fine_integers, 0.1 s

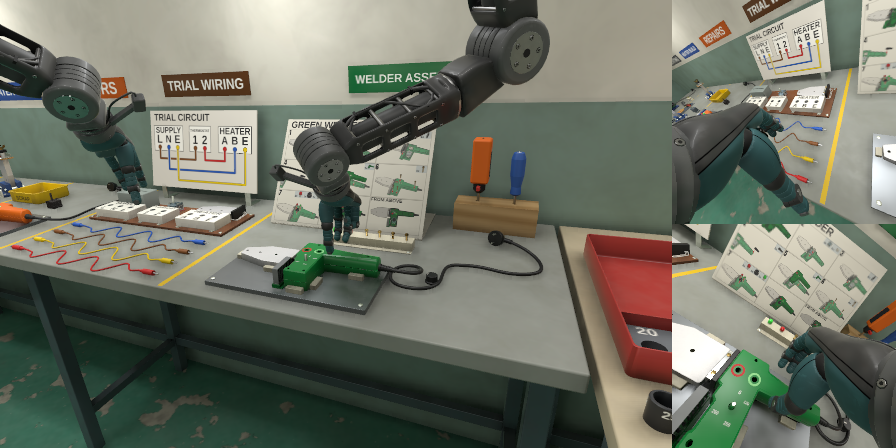R 165 -73 75, 3 4 -100, 87 -49 0, 45, tips 15 17 124, 24 76 125, 6 77 125, -10 40 66. L 223 300 195, 5 -14 -99, -97 -25 -1, 96, tips 15 12 123, 21 -106 124, 4 -106 125, -13 -107 122. Base. Camera -571 6 399, 93 -10 -36, -13 -99 -4
16547,-7262,7540,-26876,-15783,-751,4469,1530,1684,12437,2389,7639,12529,614,7668,12541,-1009,4004,6574,22265,30029,19463,24089,-18730,1926,9600,1505,1197,12309,2111,-10565,12424,397,-10618,12530,-1256,-10691,12154,0,0,0

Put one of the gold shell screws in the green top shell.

16862,-7955,8240,-26874,-15785,-744,2828,1530,2884,12437,2389,6439,12529,614,6468,12541,-1007,4004,6584,22266,30020,19463,24090,-18729,1927,9600,1503,1195,12310,2112,-10562,12425,397,-10616,12531,-1257,-10691,12154,2,5,0
